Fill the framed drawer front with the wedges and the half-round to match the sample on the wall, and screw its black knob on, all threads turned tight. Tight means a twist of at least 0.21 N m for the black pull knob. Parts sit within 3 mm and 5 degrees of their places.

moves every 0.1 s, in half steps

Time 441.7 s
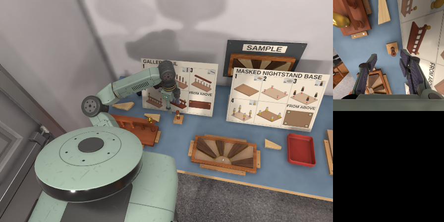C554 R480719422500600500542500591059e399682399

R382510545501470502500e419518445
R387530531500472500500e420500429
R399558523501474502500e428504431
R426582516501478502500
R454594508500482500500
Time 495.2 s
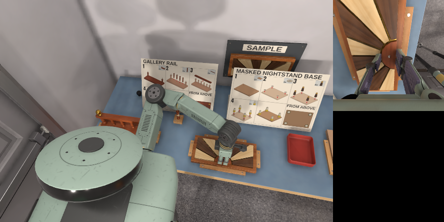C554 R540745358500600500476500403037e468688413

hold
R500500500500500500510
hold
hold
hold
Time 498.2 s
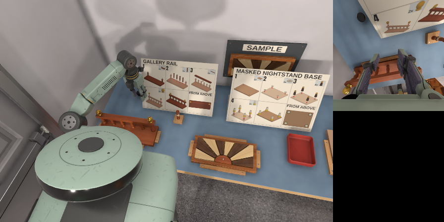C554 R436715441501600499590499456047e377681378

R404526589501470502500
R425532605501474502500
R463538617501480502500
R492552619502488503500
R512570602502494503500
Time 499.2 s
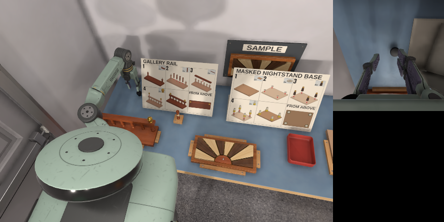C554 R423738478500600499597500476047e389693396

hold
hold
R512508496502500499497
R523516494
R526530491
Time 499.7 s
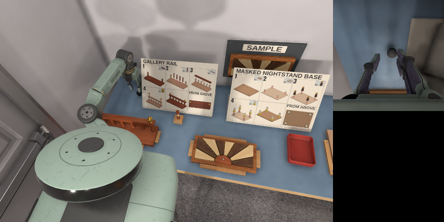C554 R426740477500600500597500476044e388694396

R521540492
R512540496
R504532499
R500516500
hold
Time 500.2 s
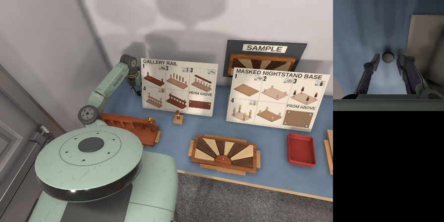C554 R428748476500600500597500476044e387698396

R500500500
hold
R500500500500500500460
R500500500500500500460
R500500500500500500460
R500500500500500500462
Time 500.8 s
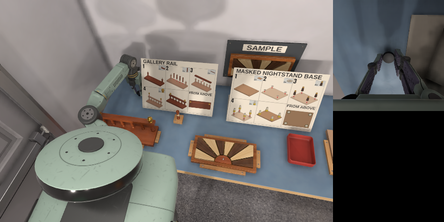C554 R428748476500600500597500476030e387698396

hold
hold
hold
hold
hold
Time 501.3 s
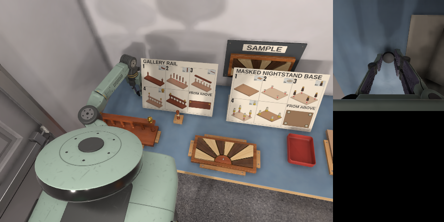C554 R428748476500600500597500476030e387698396

hold
R490478497
R481452491
R472424468
R469412443
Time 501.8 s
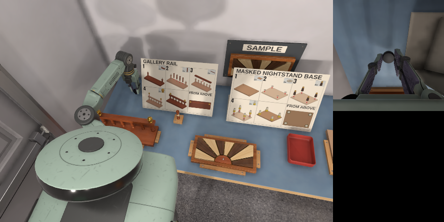C554 R424737472500600501597500476030e385693393

R471406418
R479412402
R507424397
R539432396
R573446406497498500500
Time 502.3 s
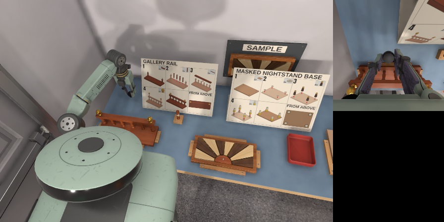C554 R426717447500600501597500476030e376682377

R598458417497494500500
R614472429497492500500
R621480436497490500500
R624486433499488498500e539468526
R622490430499486498500e539492544
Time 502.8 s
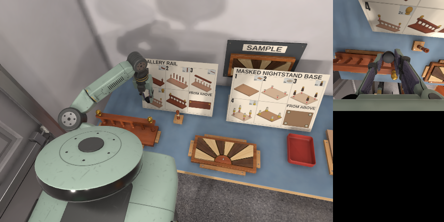C554 R454711430499600501599501485030e382672377

R620496424499486498500e543496546
R613500421499486498500e547502552
R612504415499484498500e554502555
R608506413499484498500e561504557
R605508410499484498500e570506560
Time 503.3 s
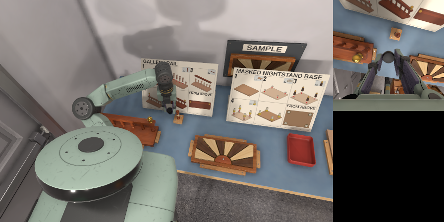C554 R483711409499600501600501498030e395672390

R606510407499482498500e584510566
R605512406499482498500e595504560
R603512407499484498500e607504556
R601510408499484498500e617510554
R603510407499484498500e632516551
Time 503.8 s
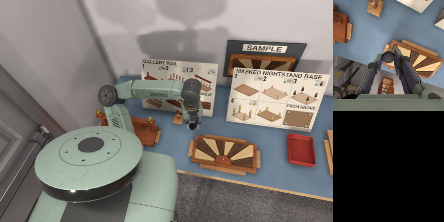C554 R509714385499600501599500514030e420673405

R602512410499484498500e635510534
R601516411499486498500e640514523
R598530410499486498500e633506508
R594546415499488498500e629516501
R579568429499490498500e610534503
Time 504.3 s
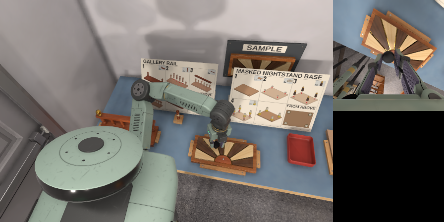C554 R534722363499600501597501525030e456675410

R559582448498492497500e580540505
R533580471e545532505
R515562487500498497500e519524506
R505536497e505514504
hold
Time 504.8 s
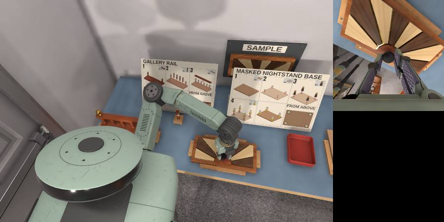C554 R540737357500600500596500528030e468682411

hold
hold
R500502500
R503506500
R506508501
R503508500
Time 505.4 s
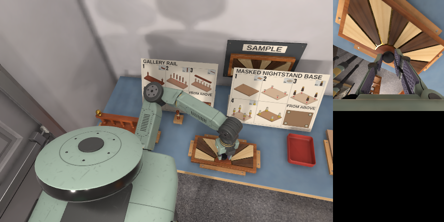C554 R541738357500600500596500528030e468682411

R500508500
R500506500
R501506502
R501508502
hold
hold
R500506500
R500502500
R500498500
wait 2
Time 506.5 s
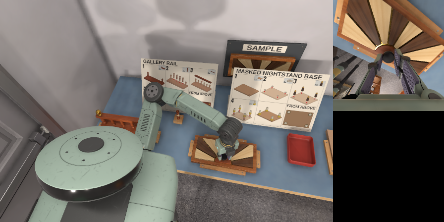C554 R540739357500600500596500528030e468682411

R500502500
R501506502
R500508500
hold
R500508500
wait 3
R501506502
hold
hold
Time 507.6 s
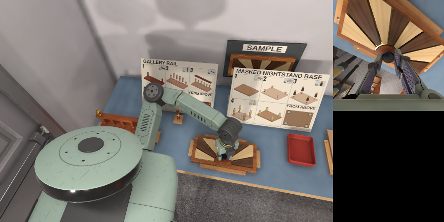C554 R540739357500600500596500528030e468682411

hold
R501510502
R501512502
R501514502
R501516502
hold
hold
R501512502
R501506502
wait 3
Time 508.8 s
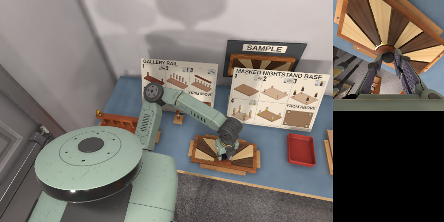C554 R541739357500600500596500528030e468682411

hold
R500504500
hold
R500504500
R500506500
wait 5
R501506502
hold
R502504499
hold
R500506497
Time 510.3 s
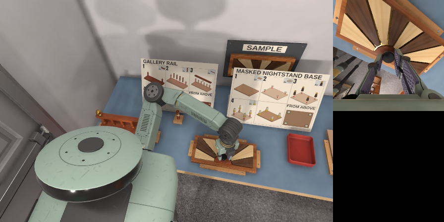C554 R541740357500600501596500528030e468683411

hold
R499506498
R498506497
R496506498
R497506500
R496506501
hold
R497504502
R498506504
hold
R501506504
hold
R502506503
R503506505
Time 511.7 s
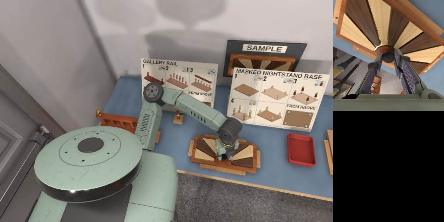C554 R541740357500600500596500528030e468683411

R505506504
R506506501
R504506499
hold
R505506497
R504506495
R503506493
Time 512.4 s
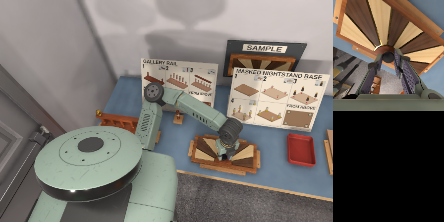C554 R541740357500600501596500528030e468682411

R501506494
R498504494
R495506493
R494506495
R493506497
R490504497
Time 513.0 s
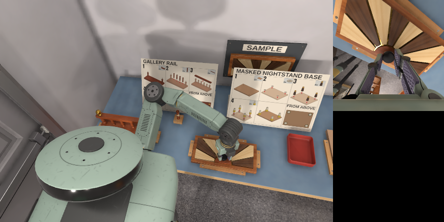C554 R541740357500600501596499528030e468682411

R492506499
R496506501
R498506501
R501506502
R502506503
R504506502
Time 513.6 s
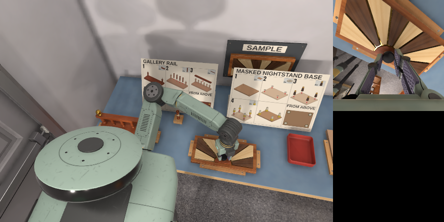C554 R541740357500600500596499528030e468682411

R504506502500498500500
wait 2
R503506505
hold
R505504507
R506506508
R504506509
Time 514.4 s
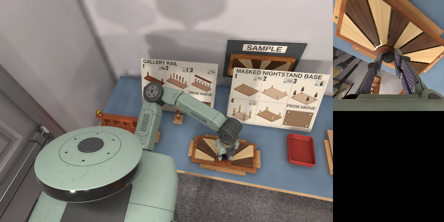C554 R541740357500600500596500529030e468682411

R503506508
R505504507
R505506507
hold
R506506508
R509506509
R501500502500500500500
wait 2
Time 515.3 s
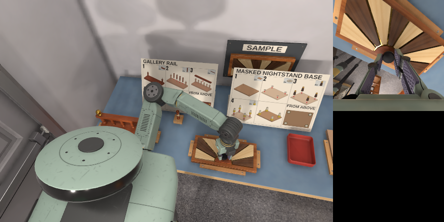C554 R541740358500600500596500529030e468682411

hold
hold
R501500502500522500500
R501502502500548500500
R501502502500578500500
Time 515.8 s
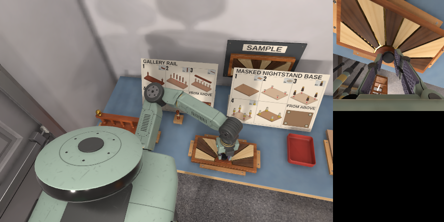C554 R541740358500600500600500507030e468684411

R501502502500600500500
R501502502500612500500e515548511
R501502502502616499500
R501502502502618499500
R501502502500614500500e503506500
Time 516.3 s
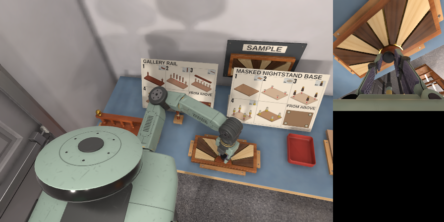C554 R541740358500600500560500420030e472694414

R501502502500616500500
R501502502502616499500e499494498
R501502502502614499500e500502500
R501502502500616500500e496494501
R501502502500616500500e498500501
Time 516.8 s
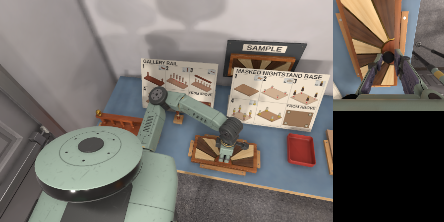C554 R541740358500600500464500407030e472694414

R501502502502616499500e498500501
R501502502502616499500e497496500
R501502502500616500500
R501502502500618500500e496494501
R501502502500618497500
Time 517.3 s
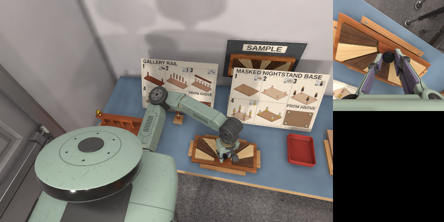C554 R541740358500600500401500483030e472694413

R501502502500614497500e498504501
R501502502500616500500e498502501
R501502502502616499500e500502500
R501502502502614499500e496494501
R501502502500616500500e498500501
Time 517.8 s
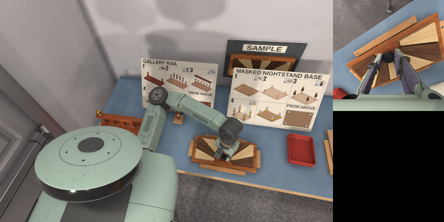C554 R541740358500600500434500575030e472694414

R501502502500614500500e496496501
R501502502500616500500e498502501
R501502502500612500500
R501502502500594500500
R501502502500572500500
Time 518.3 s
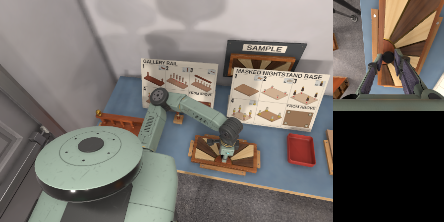C554 R541740358500600500521500598029e473697414

R501502502500540500500
hold
hold
hold
R500500500500500500500
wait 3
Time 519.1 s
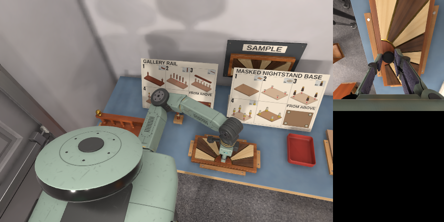C554 R541740358500600500532500595030e473698414

R501502502500494500510
R501502502500486500509
R501502502500466500500
R500500500500442500500
R500500500500414500500
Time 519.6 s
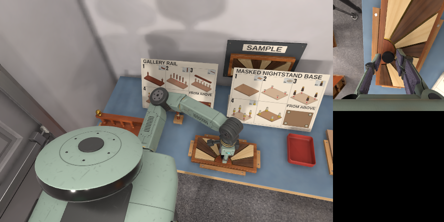C554 R541740358500600500502500600039e473697414

R500500500500394500500
R500500500500388500500
R500500500499386498500
R500500500499384498500
R499498498500384500500
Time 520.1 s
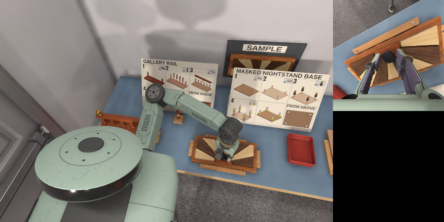C554 R541740358500600500416500555039e469686412

R500498500500386500500e495486496
R500500500500386500500
R500502500497384500500e500506503
R500500500500386500500e498498501
R500500500500384500500e502510503
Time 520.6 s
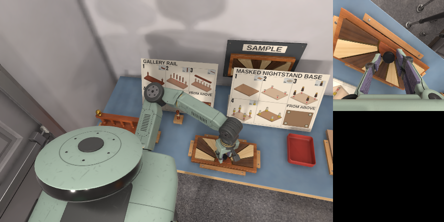C554 R541740358500600500409500458039e468684411

R500500500500386500500e499496498
R500500500499384498500e500508503
R500500500500386500500e497496500
R500500500500384500500e502508503
R500498500500384500500e499494498
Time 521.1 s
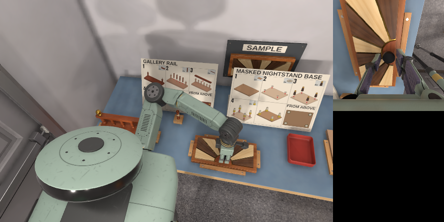C554 R541740358500600500489500401039e468684411

R500500500500386500500e504508502
R500500500500382500500e499496498
R500500500497386500500e501508502
R498500501500386500500e497496500
R500500500500386500500e500498500
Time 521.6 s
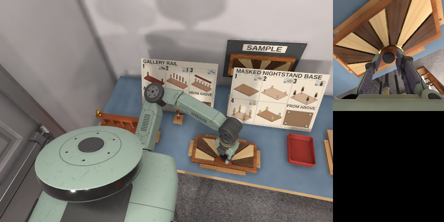C554 R541740358500600500579500439039e468684411

R500500500500382500500e500494497
R500500500498382501500e500500500
R500500500498390501500e500500500
R500500500500406500500
R502500499500428500500
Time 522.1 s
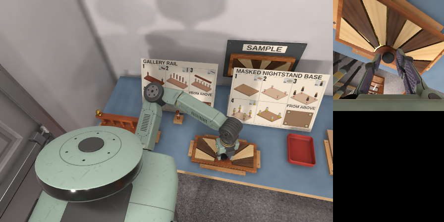C554 R541740358500600500596500527039e468683411

R500500500500458500500e497488495
hold
hold
hold
R500500500500504500488
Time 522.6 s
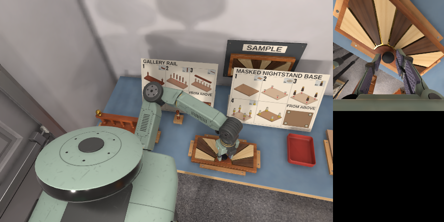C554 R541740358500600500592500538039e467681410

R500500500500508500500
R500500500500524500500
R500500500500544500500
R501500502502572499500
R501500502502594499500
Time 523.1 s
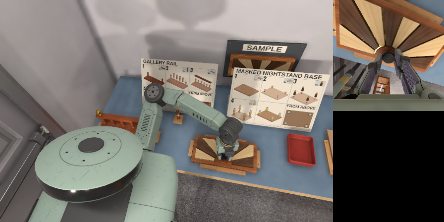C554 R541740358500600500600500501030e468684411

R501500502500606500495e514546512
R503500500500610500500
R503500500500608500500
R501500502500602500500
R500500500500580500500e502512503
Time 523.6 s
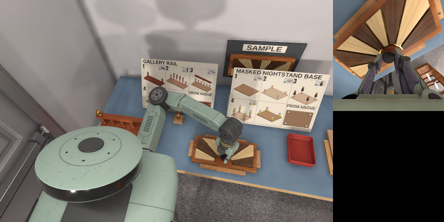C554 R541740358500600500560500420030e472694414

R500500500500554500500e494488499
R500500500500540500500
R500500500500534500500
R500500500500536500500
R500502500500540500500
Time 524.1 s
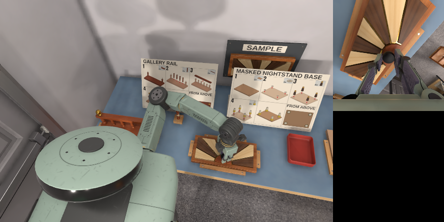C554 R541740358500600500528500404030e472694414

R500502500500564500500e497492500
R500502500500590500500
R500502500500604500500e498502501
R500502500500608500500e497496500
R500502500500608500500
